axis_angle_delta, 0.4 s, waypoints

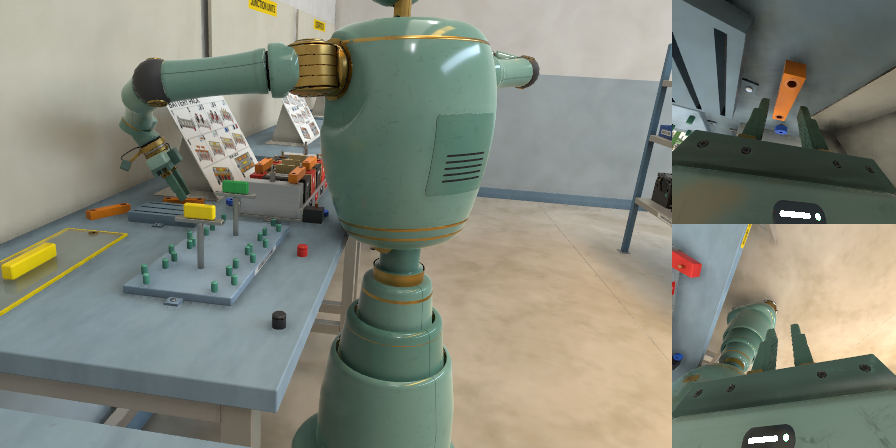R 328 -377 230, -1 0 -100, -1 -100 0, 20. L 458 359 34, -26 -43 -87, 85 -53 0, 40. Base. Camera -837 868 397, 75 -59 -30, -61 -79 5

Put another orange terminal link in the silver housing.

right position: 0.0 0.0 0.0; rotation: -0.95 -0.09 -0.30 0.6
left position: 0.0 0.0 -1.2; rotation: 0.36 -0.86 0.36 0.9
base: 0.0 0.0 0.0
